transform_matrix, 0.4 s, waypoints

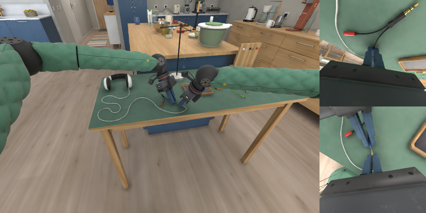R 706 -130 19, 30 36 -88, 78 -63 0, 5. L 737 -91 18, -32 -39 -86, 78 -63 0, 8. Camera 149 -5 453, 78 -2 -63, -3 -100 0
right matrix: 0.556 0.777 0.296 0.706 0.687 -0.630 0.362 -0.130 0.467 0.002 -0.884 0.019; gripper: 0.005
left matrix: 0.544 0.776 -0.319 0.737 0.670 -0.631 -0.392 -0.091 -0.505 -0.001 -0.863 0.018; gripper: 0.008

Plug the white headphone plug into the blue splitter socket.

right matrix: 0.556 0.777 0.295 0.710 0.687 -0.630 0.362 -0.125 0.467 0.001 -0.884 0.019; gripper: 0.000
left gripper: 0.000
